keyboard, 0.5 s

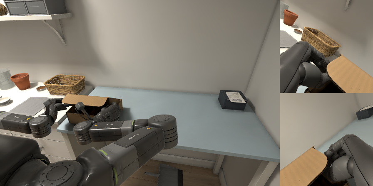R -164 449 650, -14 32 94, 94 -25 23, 2, tips 16 36 124, 20 56 125, 5 50 126, -12 55 120, -27 49 109. L -401 450 699, 51 32 80, 77 25 -59, 0, tips 16 -38 125, 22 -54 127, 4 -51 123, -13 -51 120, -28 -50 109. Base. Camera 567, -2 50 86, 100 4 0

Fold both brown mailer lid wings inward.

R> z26 thumb 0 -14 0 index 0 18 0 middle 0 18 0 ring 0 14 1 little 0 18 0 L> x1
